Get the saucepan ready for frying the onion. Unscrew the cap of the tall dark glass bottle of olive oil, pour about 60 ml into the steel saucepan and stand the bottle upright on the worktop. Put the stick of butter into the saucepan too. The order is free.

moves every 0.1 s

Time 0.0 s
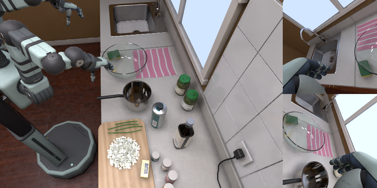C554 R455652385499600499560501580080t513490603i518589604m503590605r489590602e386600387 L410643475500600500440500420081t513510603i518411604m503411605r489410602e331610447

R498499500 L498499500
R500500499501501500500
R503503497502503499500
R507506495504506499500
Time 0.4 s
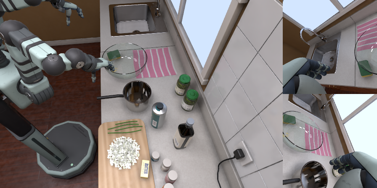C554 R456653385500600501563499578080t513490603i518589604m503590605r489590602e386600387 L410642475500600500440500420081t513510603i518411604m503411605r489410602e331610447

R511510494506508499500
R517514492508511499500 L498500499
R522517489510514499500
R524519487512517498500
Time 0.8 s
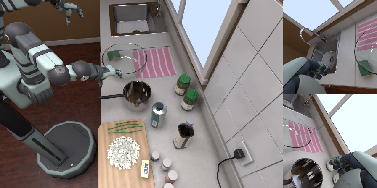C554 R465660381502599515576489564080t513490603i518589604m503590605r489590602e392601384 L410643475500600500440500420081t513510603i518411604m503411605r489410602e331610447

R525520487513518498500
R526521487513518498500
R526521488513518498500e530508496
R526521488513518498500e533511499
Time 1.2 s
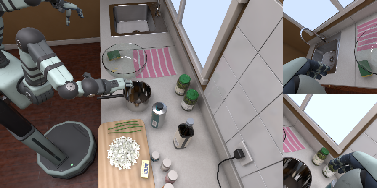C554 R478669376511594532590476537080t513490603i518589604m503590605r489590602e402603380 L410642475500600500440500420081t513510603i518411604m503411605r489410602e331609447

R526522488513518498500
R526522488512518497500e527512492
R525521487513518497500e530515497
R524519486513518498500e529516495
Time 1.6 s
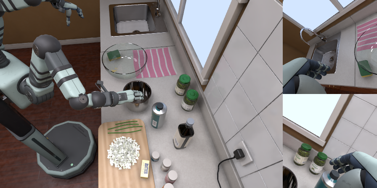C554 R490679371525586545595469506080t513490603i518589604m503590605r489590602e414608378 L410643475500600500440500420081t513510603i518411604m503411605r489410602e331610447

R524517484513517498500e528517497
R522515482513518498500e525517497
R521512479513518498500e519514493
R520508476513518498500e518514495
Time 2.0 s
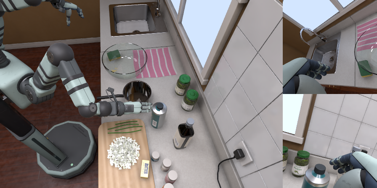C554 R502685363541575552591469474080t513490603i518589604m503590605r489590602e424615375 L410643475500600500440500420081t513510603i518411604m503411605r489410602e331609447

R518506474513518498500e518516500
R517505473513518498500e515513498
R518504473512518498500
R518504473512518498500
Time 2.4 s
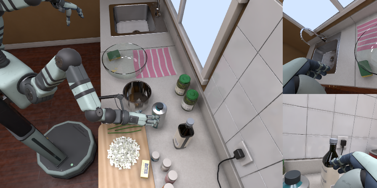C554 R511688351557564552579474445080t513490603i518589604m503590605r489590602e431620374 L410642475500600500440500420081t513510603i518411604m503411605r489410602e330609447

R518504473513518497500
R518504473513518497500
R518504473513518498500
R517504473513518499500
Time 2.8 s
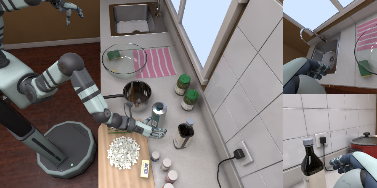C554 R520690338572552546560486421080t513490603i518589604m503590605r489590602e433623371 L410642475500600500440500420081t513510603i518411604m503411605r489410602e330609447

R517504474512517499500
R515503478511515498500
R512503482509513498500
R508501487506509499500
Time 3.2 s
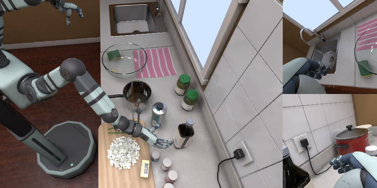C554 R527691329582543537542497409080t513490603i518589604m503590605r489590602e435625366 L410642475500600500440500420081t513510603i518411604m503411605r489410602e330609447

R504501491504506500500
R502499495502504500500
hold
hold
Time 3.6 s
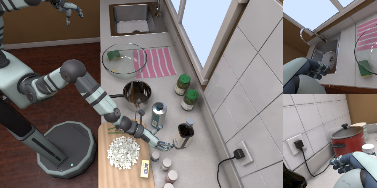C554 R529692327584543534537500407080t513490603i518589604m503590605r489590602e435626365 L410642475500600500440500420081t513510603i518411604m503411605r489410602e330609447

R498499500
hold
hold
R497498500
R496498500
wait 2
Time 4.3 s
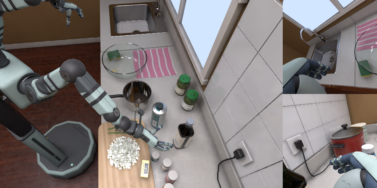C554 R528691327584543534537500407080t513490603i518589604m503590605r489590602e435626366 L410642475500600500440500420081t513510603i518411604m503411605r489410602e330609447

R499499500
R502502501
R504506503
R509511505
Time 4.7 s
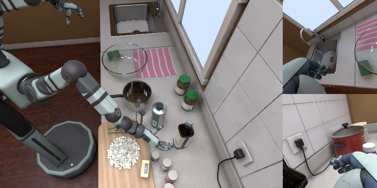C554 R529693328584543534537500407080t513490603i518589604m503590605r489590602e436627365 L410642475500600500440500420081t513510603i518411604m503411605r489410602e330609447

R514515507
R518519509
R521522511
R522521511
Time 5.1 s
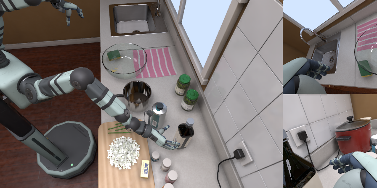C554 R539703332584543534538500407080t513490603i518589604m503590605r489590602e441635364 L410643475500600500440500420081t513510603i518411604m503411605r489410602e330609447

R521518510
R520514510
R519511509
R516508507
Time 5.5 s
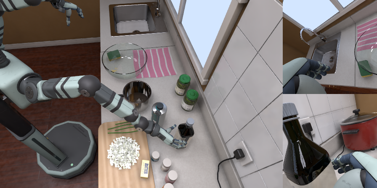C554 R549709336584543534537500407080t513490603i518589604m503590605r489590602e446645363 L410642475500600500440500420081t513510603i518411604m503411605r489410602e330609447

R513506506
R508504504
R504502503
hold
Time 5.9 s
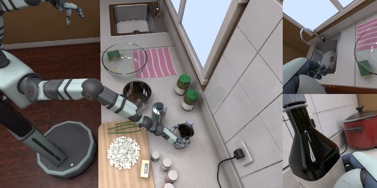C554 R553712338584543534537500407080t513490603i518589604m503590605r489590602e448650363 L410642475500600500440500420081t513510603i518411604m503411605r489410602e330609447

R499498500
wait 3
R498499500
Rt500503501m500497500r500497500
Rt500505501m500495500r500495500
Rm500495500r500495500
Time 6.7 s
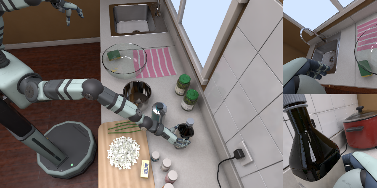C554 R553712338584543534537500407080t513492604i518589604m503587605r490587602e448651363 L410642475500600500440500420081t513510603i518411604m503411605r489410602e330609447

Rt500504501m500495500r500495500
Rt500506500m500495500r500495500
Rm500495500r500495500
Rm500495500r500495500
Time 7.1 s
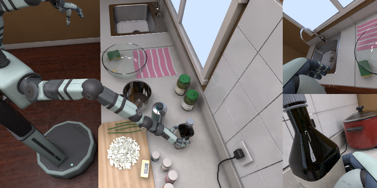C554 R553712338584543534537500407076t513497605i518589604m503582605r490582602e448651363 L410642475500600500440500420081t513510603i518411604m503411605r489410602e330609447

Rt500504500m500499500r500495500
Rt500505500m500501500r500495500
Rt500505500m500501500r499500500
Rt500507500i500496501m500497500r500501500
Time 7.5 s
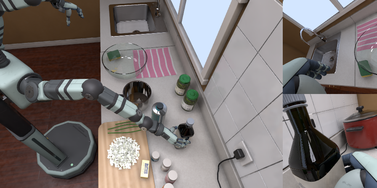C554 R553712338584543534537500407071t513502605i518589604m503582605r490578602e448651363 L410642475500600500440500420081t513510603i518411604m503411605r489410602e330609447

Rt501522499i500487503m500492500
Rt502536494i499479504m500487499r501495500
Rt503539492i499481503m500485499r501492501
Rt503540489i499480502m500482498r500491501
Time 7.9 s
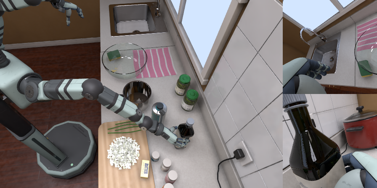C554 R553712338584543534537500407064t513505605i517583606m503581605r490579602e448651363 L410642475500600500440500420081t513510603i518411604m503411605r489410602e330609447

Rt503541489i500480502
Ri500481502r500492500
hold
hold
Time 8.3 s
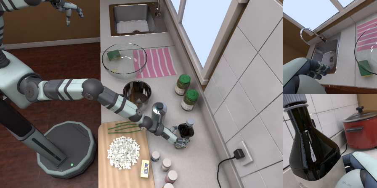C554 R553712338584543533537499407063t513505604i517582606m503580605r489578602e448651363 L410642475500600500440500420081t513510603i518411604m503411605r489410602e330609447

R498495500
R498491500
R498484501501499499500
R497476503500498498500e497490504
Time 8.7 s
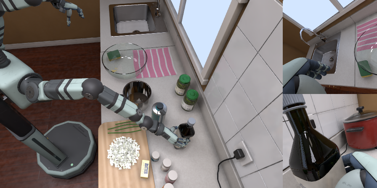C554 R553710338584543534538500407063t512505604i517582606m502580605r489579602e448649363 L411643475499600500440500420081t513510603i518411604m503411605r489410602e330609447

R496470506499495498500e496487505
R495467510499492498500
R496467514499489497500
R497469517498485496500
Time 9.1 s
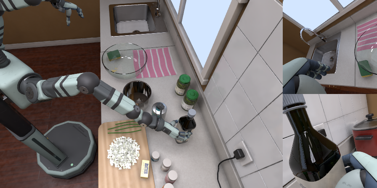C554 R553699341581541541546498411063t512505604i517582606m502580605r489579602e445641364 L410642475500600500440500420081t513510603i518411604m503411605r489410602e330609448

R496471521498482495500i500483502m501483499r501492500
R496471524498480494500
R496470525498479494500
R496471525497479494500
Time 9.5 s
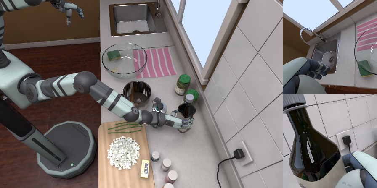C554 R552686353567537564571491430063t512505604i517582606m502580605r489578602e443639362 L410643475500600500440500420081t513510603i518411604m503411605r489410602e330609448

R495472526497480494500
R493473527498480494500
R489475529498481495500
R485477532498483496500
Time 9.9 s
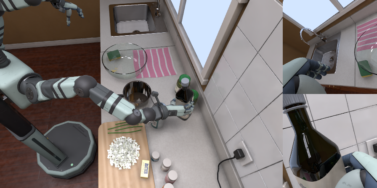C554 R550676366548535580588482455063t512505604i516582606m502580605r489578602e444641359 L410643475500600500440500420081t513510603i518411604m503411605r489410602e330609448

R479480536497484496500
R475482539497485496500
R471484541497487497500e497488519
R469486542497488498500i501484502r501492500
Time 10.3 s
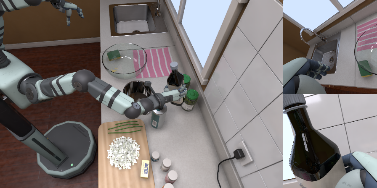C554 R540669383531537587594476476063t512505604i516582606m502580605r489578602e442636365 L410643475500600500440500420081t513510603i518411604m503411605r489410602e330609448

R468487543497488498500
R468486542497488498500 L497499500
R469486542497488498500 L496500501499501498500
R469487542497488498500 L495501504498502497500
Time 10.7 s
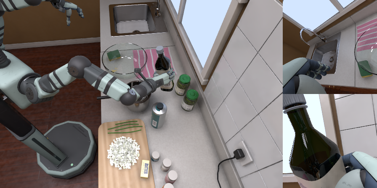C554 R527664403516541590596473495063t512505604i517582606m502580605r489578602e438628375 L410643475501600499439500421081t513510603i518411604m503411605r489410602e329609449

R468487543497488498500e489487515 L492501508497503495500
R468486543497488498500e488487512 L491502511495504493500
R468485543497488498500e487487508 L489502515493505491500
R470487539497489498500e489489509 L488503516493506490500
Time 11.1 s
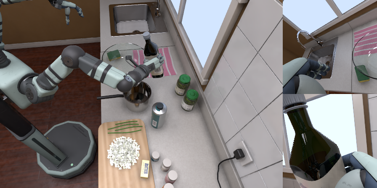C554 R513660422501545589595472513063t513505604i517582606m502580605r489578602e432622381 L408644480510599492435500424081t513510603i518411604m503411605r489410602e320608462

R481491523e494495507 L491502510496504493500
R493496506499498499500
R499498496
L501498495500500500500
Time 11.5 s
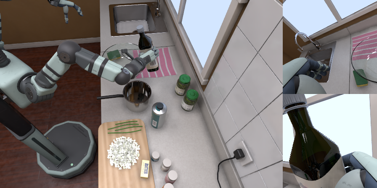C554 R509658429496547588594471520063t513505604i517582606m503580605r489578602e430620383 L407644483516598488432501427081t513510603i518411604m503411605r489410602e315609468

Rt502542490i501485502r500491500
L495499502
hold
L496500501
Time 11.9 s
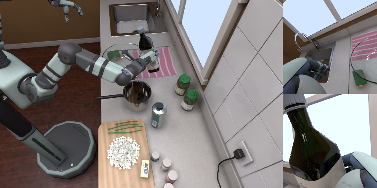C554 R509658429496547588594471520063t512505604i517582606m502580605r488578602e429620383 L407644483516598487432501427081t513510603i518411604m503411605r489410602e315609469

R496496500
R496496500
R497496500
L497499500
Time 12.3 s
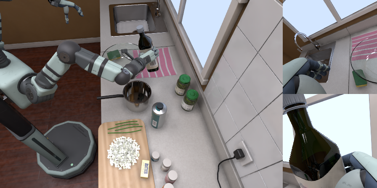C554 R509658429496547588594471519063t512505604i517582606m502580605r488578602e429619384 L407644482515598487432501427081t513510603i518411604m503411605r489410602e315609469

R496496501 L496499501
hold
R496496501i501486502r501491501
R488493514500496499500 L494501506497503495500
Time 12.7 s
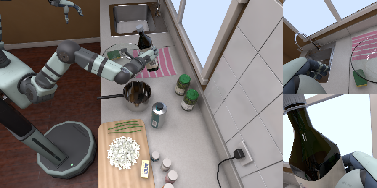C554 R508658430496547588594471519063t512505604i517582606m502580605r488578602e429619384 L407644483516598487432501427081t513510603i518411604m503411605r489410602e315609469

R476489531498491498500 L490503515493507490500
R468487544497488497500i501487502r501492500 L485504523491508487500
R466486547497488497500e490494512 L484504525490508486500
R467486544497489498500e490494511 L486504522490508486500
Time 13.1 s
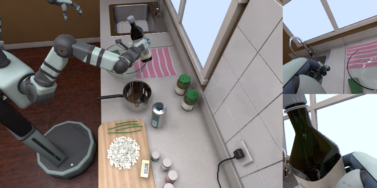C554 R497654447483550585588470535063t512505604i517582606m502580605r489578602e424616390 L403646491530591473425505434081t513510603i518411604m503411605r489410602e301616486

R469487539497489498500 L488504518491508487500
R469491537497488498500 L489504517491508487500
R468495537498488497500 L489504518491508487500
R465500537498488497500 L488505521490508487500
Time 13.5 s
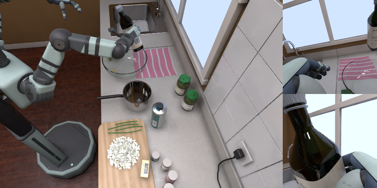C554 R483651464470554578580469552063t512505604i517582606m503580605r489578602e419615397 L399647499543579457419512442081t513510603i518411604m503411605r489410602e289629499

R462504536498487497500 L488505522490508487500
R460509533499487497500e497504513 L487505521491508486500
R460512531499487497500e497505513 L488505519491508486500
R460515528499487497500e498506515 L489504519491508487500
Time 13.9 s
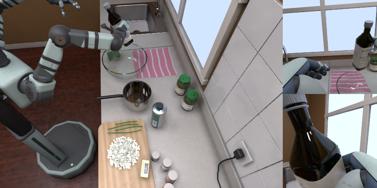C554 R466656480458558570567468567063t512505604i517582606m503580605r489578602e417616404 L395649508551562440416521450081t513510603i518411604m503411605r489410602e282643506

R460516529499487496500e500506513 L490504519491508487500
R460516529500487496500 L490505519490508487500
R460515529500487497500 L489505520490508487500
R460515530499487497500 L489505520491508487500
